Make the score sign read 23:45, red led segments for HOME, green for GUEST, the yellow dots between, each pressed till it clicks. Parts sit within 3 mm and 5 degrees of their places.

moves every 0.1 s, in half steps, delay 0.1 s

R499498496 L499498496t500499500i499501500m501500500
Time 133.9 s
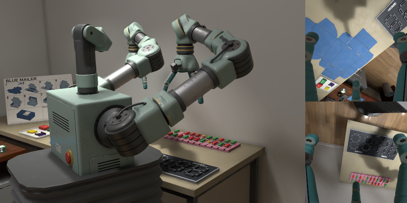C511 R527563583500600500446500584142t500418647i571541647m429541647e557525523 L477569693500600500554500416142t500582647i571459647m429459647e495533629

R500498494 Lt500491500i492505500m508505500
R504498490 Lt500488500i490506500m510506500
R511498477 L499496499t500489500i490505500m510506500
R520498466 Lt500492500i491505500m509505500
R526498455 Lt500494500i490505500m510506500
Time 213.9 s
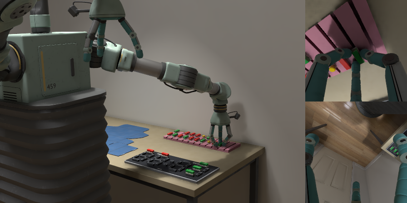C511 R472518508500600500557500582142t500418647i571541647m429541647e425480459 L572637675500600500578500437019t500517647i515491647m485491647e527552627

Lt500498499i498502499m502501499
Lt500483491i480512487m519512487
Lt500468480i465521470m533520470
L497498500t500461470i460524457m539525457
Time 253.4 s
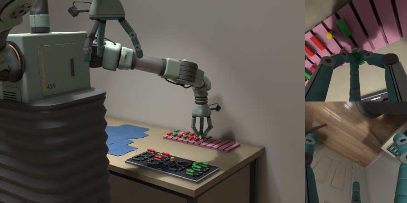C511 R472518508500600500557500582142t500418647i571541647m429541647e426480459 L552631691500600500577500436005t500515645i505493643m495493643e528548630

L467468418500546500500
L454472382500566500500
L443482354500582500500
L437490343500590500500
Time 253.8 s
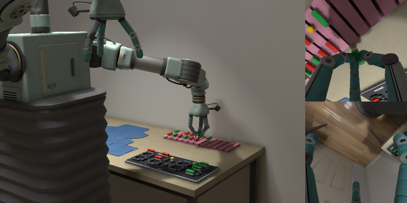C511 R472518508500600500557500582142t500418647i571541647m429541647e425480459 L547627678501600500558499419005t500515645i505493643m495493643e530546617

L433496338500594500500
L433496338500594500500e447530330
L433496338500594500500e432530331
L433496338500594500500
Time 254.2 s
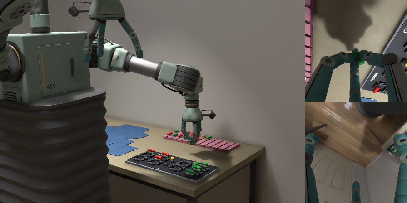C511 R472518508500600500557500582142t500418647i571541647m429541647e426480459 L537626652501600500510500400005t500515645i505493643m495493643e526548589

L435498337499594501500
L437498343499592501500
L446504362500580500500
L454510391500564500500
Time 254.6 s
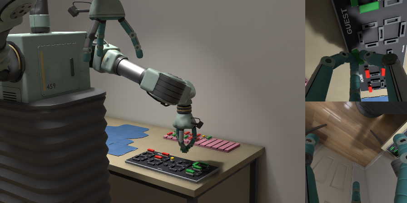C511 R471518508500600500557500582142t500418647i571541647m429541647e426480459 L527626625500600500458500409005t500515645i505493643m495493643e511552563

L471514431500540500500
L485514465
L494508489499508501500
L499504499
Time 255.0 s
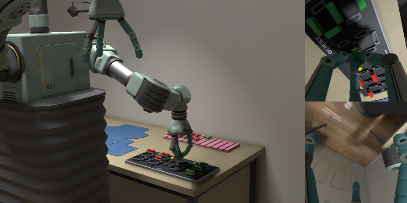C511 R471518508500600500557500582142t500418647i571541647m429541647e426480459 L522629613500600500438500421005t500515645i505493643m495493643e498554550

hold
hold
hold
hold
hold
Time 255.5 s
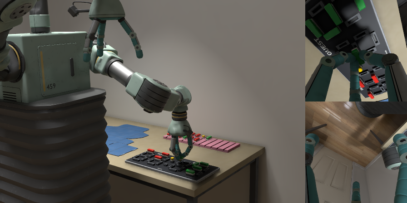C511 R471518508500600500557500582142t500418647i571541647m429541647e426480459 L522629613500600500437500422005t500515645i505493643m495493643e498555550

L500498503
hold
hold
hold
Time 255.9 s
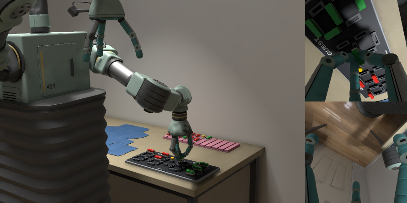C511 R471518508500600500557500582142t500418647i571541647m429541647e426480459 L523629613500600499437499422005t500515645i505493643m495493643e498555550

L497496503
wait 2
L501506501
L503516500
L503524500
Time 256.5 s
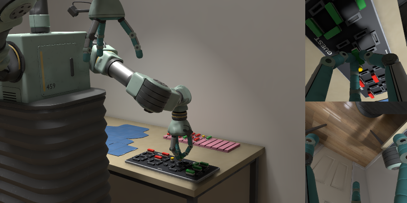C511 R471518508500600500557500582142t500418647i571541647m429541647e426480459 L522629614500600500437500422005t500515645i505493643m495493643e499555550

L501524501
L499520501
L499516501
L497512500
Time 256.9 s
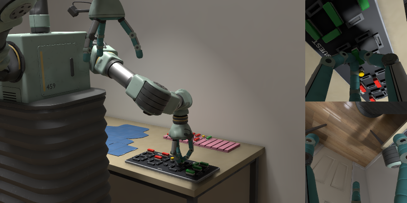C511 R471518508500600500557500582142t500418647i571541647m429541647e426480459 L523633614500600500438499422005t500515645i505493643m495493643e498557551

L499510501
hold
hold
L499500501
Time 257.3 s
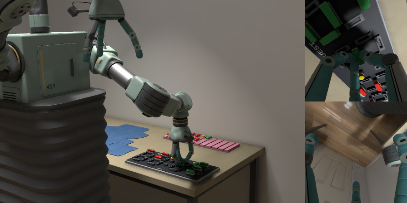C511 R471518508500600500557500582142t500418647i571541647m429541647e426480459 L523635613500600499437499422005t500515645i505493643m495493643e498559551

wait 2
L499510501
L499520501
L499530501
L499536501
L499536501500500500500t500465474
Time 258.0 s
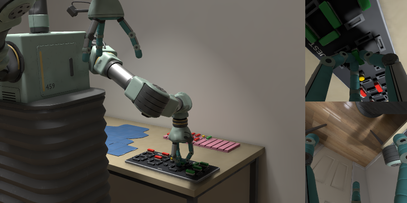C511 R471518508500600500557500582142t500418647i571541647m429541647e426480459 L523636613500600500438500422004t500514645i505493643m495493643e498559552

hold
L499520504i466524460m533524462
L499508504
L499500504
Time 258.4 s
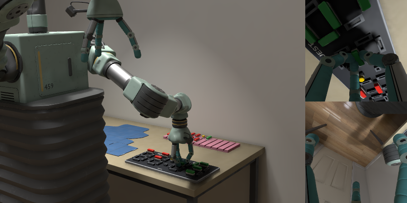C511 R470518507500600500557500582142t500418647i571541647m429541647e426480460 L523636613501600500438501422004t500514644i505493643m496493642e497560552

L499496504m533524461
L499494504
Li466524459
hold
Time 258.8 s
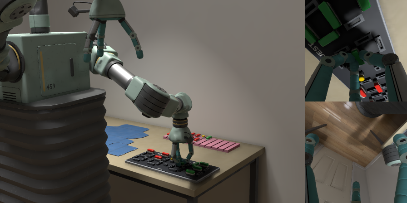C511 R472518508500600500557500582142t500418647i571541647m429541647e426480459 L523636613500600500438500422005t500514645i505493643m496493643e497559551

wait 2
L500498503t500472482i472520472m528520473
Lt500490495i489508492m511508493
Lt500501500i501500500m499500500
L500494503t500502500i501499500m499499500
L499480501t500502500i502498500m498498500
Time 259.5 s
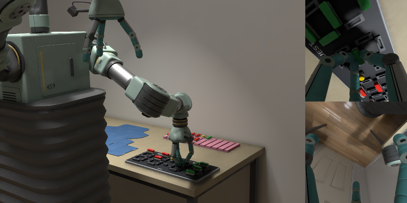C511 R471518508500600500557500582142t500418647i571541647m429541647e426480459 L523636613500600500438500422007t500516645i506493644m495493643e497559551

L499462504t500503500i503498500m497498500
L501452518500506500500t500506500i509496501m491497501
L503454540500516500500t500507501i510497502m490497503
L507468578500532500500t500503501i509498502m490498503
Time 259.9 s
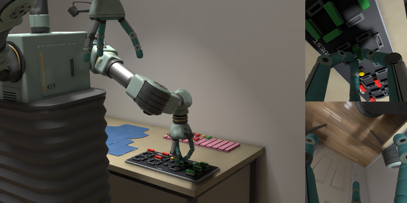C511 R472518508500600500557500582142t500418647i571541647m429541647e426480459 L523631614500600500437500422016t500521646i510490644m491490644e499556551

L512480615500548500500t500500501i506499502
L517492643500560500500
L519496659500566500500m498500500e564560636
L519498661500568500500i501500500e556560647
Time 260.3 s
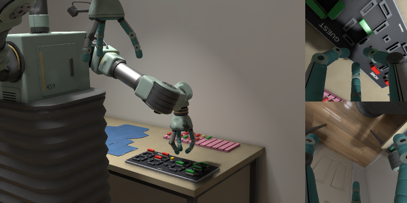C511 R471518508500600500557500582142t500418647i571541647m429541647e426480459 L525627629500600500421500438029t500524647i519488647m481489646e508560563

L519496664500568500500
L517496663500568500500
L517496663501568499500
L517496660501568499500
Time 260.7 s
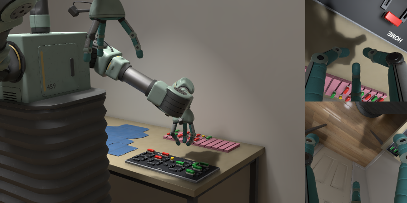C511 R472518508500600500557500582142t500418647i571541647m429541647e426480459 L529628656499600499404499472030t500523647i520488647m480489646e517569588

L517496660500568497500
L517496660500568500500
L517496660501568499500
L517496660501568499500
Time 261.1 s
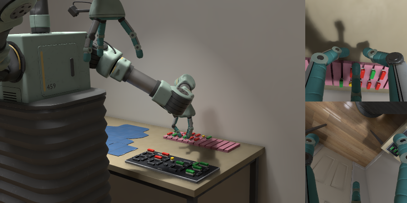C511 R472518508500600500557500582142t500418647i571541647m429541647e426480459 L532628682499600499401499511030t500523647i520488647m480489646e519573615

L516498659500566497500
L516504650500564497500
L515510634501556499500
L511514596501542499500
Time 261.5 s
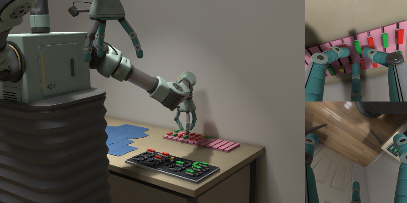C511 R472518508500600500557500582142t500418647i571541647m429541647e425481459 L535628709499600499412500547030t500523647i520488647m480489646e514572643

L505514559501526499500
L503510525
hold
hold
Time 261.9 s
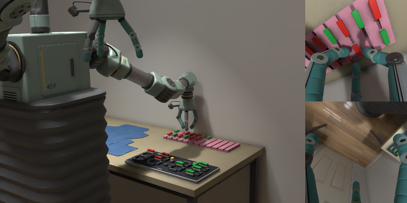C511 R471518508500600500557500582142t500418647i571541647m429541647e425481459 L537631722499600500423500564030t500523647i520488647m480489646e507569659

hold
hold
hold
hold
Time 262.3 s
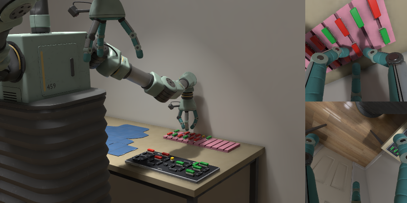C511 R472518508500600500557500582142t500418647i571541647m429541647e425481459 L538631722500600500423500564030t500523647i520488647m480489646e507570659

L496496499
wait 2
L497496497
hold
L496496499
